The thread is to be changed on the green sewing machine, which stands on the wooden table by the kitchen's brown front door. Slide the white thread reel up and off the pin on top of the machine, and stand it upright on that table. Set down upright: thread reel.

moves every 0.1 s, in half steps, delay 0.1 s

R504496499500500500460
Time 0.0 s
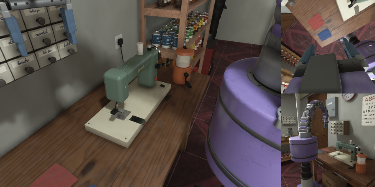C534 R449531346500600501576499565094e500439346

R508500508500502500500
R514502524500506500500
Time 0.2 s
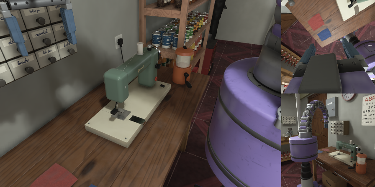C534 R449531346500600501576499565088e500439346

R524504550500514500500
R534506573500522500500
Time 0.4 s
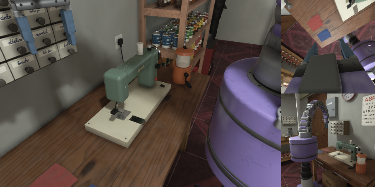C534 R451532349500600501578499563070e501439347

R541508589499526502500
R543508596500528500500
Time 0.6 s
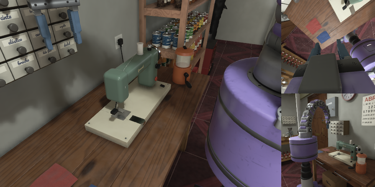C534 R454534358500600501583500555054e503438353

R547510597500528500500
R545512597500526500500
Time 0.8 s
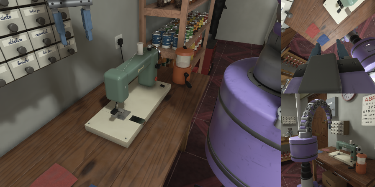C534 R459535369500600500589500546054e506438360

R544512599500526500500
R544512599502528501500
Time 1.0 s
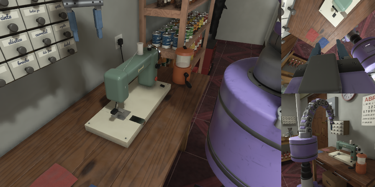C534 R463537380500600500593500537054e510438367

R545512597502528499500
R545512595501528498500
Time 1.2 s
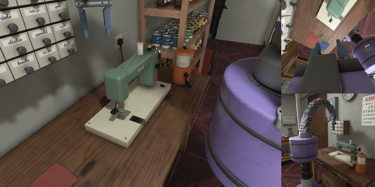C534 R468538390500600500596500527054e512439374

R545512597500526500500
R546512599502526501500
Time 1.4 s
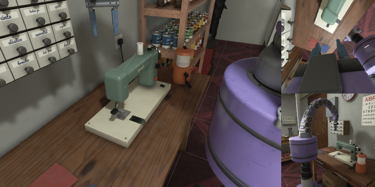C534 R472540401500600500599500517054e515440381

R547510597502526501500
R545510597500528500500
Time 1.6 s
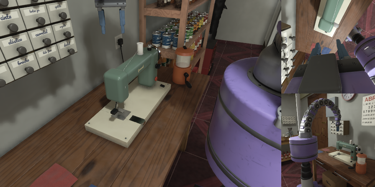C534 R477542412500600500600500507054e518442389

R544510599500528500500
R545514597502526501500
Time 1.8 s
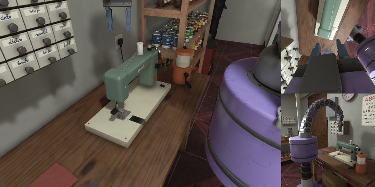C534 R481543422500600499600500497054e521444396

R545518595502526499500
R545518597502528499500
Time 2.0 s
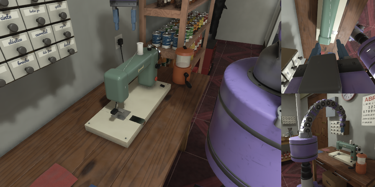C534 R486545433500600500599500487054e524446403

R543520596502528501500
R544528592502526501500
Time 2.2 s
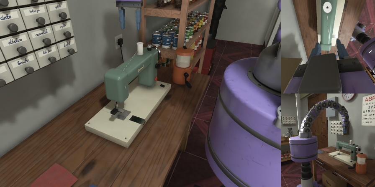C534 R490547444500600500597500476054e525449409

R541538587502526501500
R537546580502528501500
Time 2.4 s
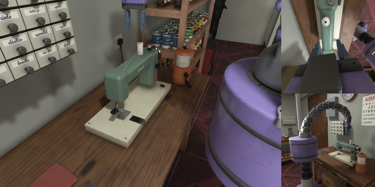C534 R495551454500600500594500467054e527454416

R528548557500522500500
R515540531502516501500
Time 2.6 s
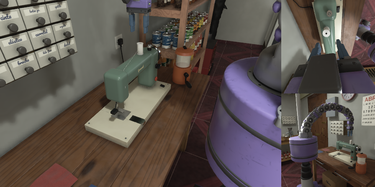C534 R498556462500600499590500457054e529459422

R506526508502508501500
hold
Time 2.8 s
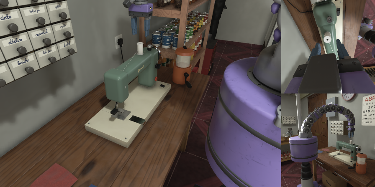C534 R499560464500600499588500453054e529463425

hold
hold
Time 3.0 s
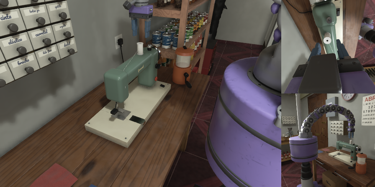C534 R499561465500600500588500453054e529464426

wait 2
R499496498
hold
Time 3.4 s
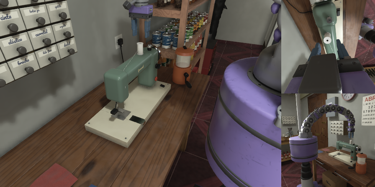C534 R499561464500600500588500453054e529464426

R501496496
hold
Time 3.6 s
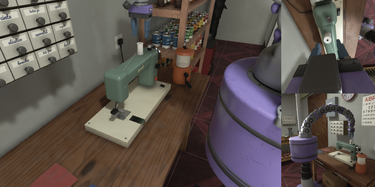C534 R499561464500600500588500453054e529464426

hold
R500508500
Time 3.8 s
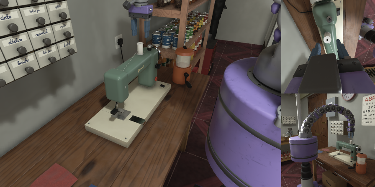C534 R499561464500600500588500453054e529464425

R498522499
R496540499
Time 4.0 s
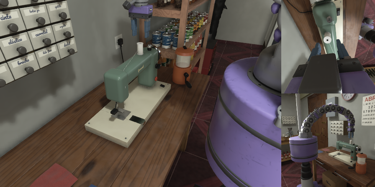C534 R499562464500600500588500453054e528464426

R497554497500500500494
R501556498e488552507
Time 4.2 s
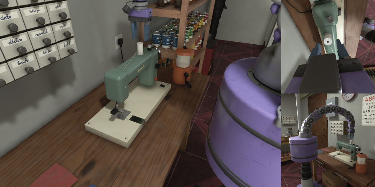C534 R498566464500600500588500453054e527468427

R502548499502500501494e490544508
R503538497502502501494
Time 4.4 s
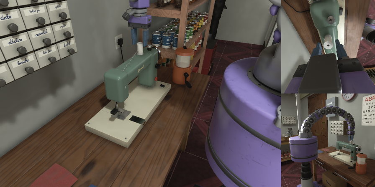C534 R498573464500600499588500453048e526473427

R504524499500500500494
R502510499500500500496
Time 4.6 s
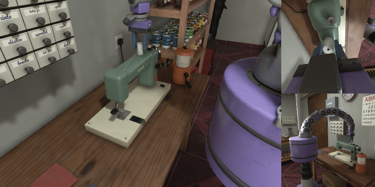C534 R498577464500600500588500452042e525476428

hold
R502496499
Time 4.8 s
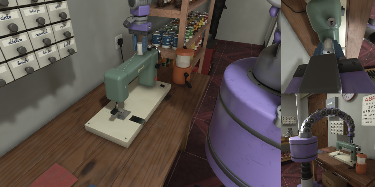C534 R498579464500600500588500453038e525477428

R502496501500500500494
hold
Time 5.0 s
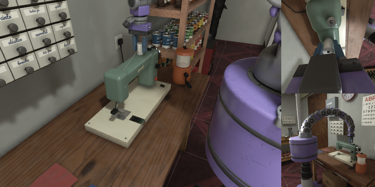C534 R498579464500600500588500452038e525477428

R501498498500500500494
hold
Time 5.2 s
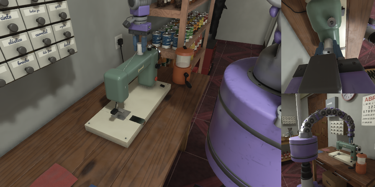C534 R498579464500600500588500452032e525477428

R502496499500500500494
hold
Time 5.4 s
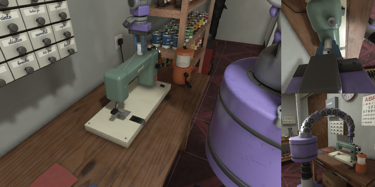C534 R498579464500600500588500452028e525477428

R502498499
hold
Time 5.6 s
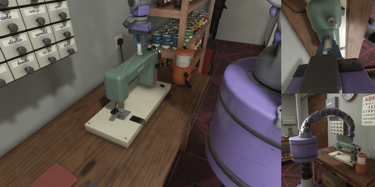C534 R498579464500600500588500452027e525477428

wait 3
R502498499
R504498499
hold
hold
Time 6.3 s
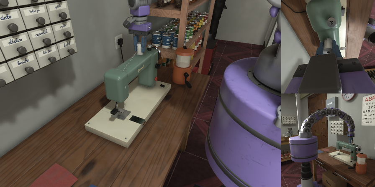C534 R498579464500600500588500452027e525477428

hold
R502482499
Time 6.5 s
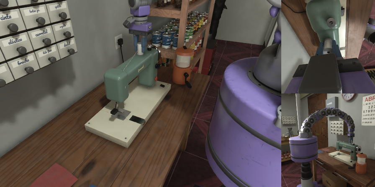C534 R498579464500600500588500452027e525477428

R501464498
R501444498
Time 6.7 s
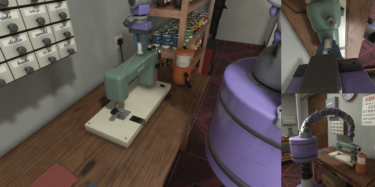C534 R498577464500600500588500452027e526476428

R502434499
R502438501
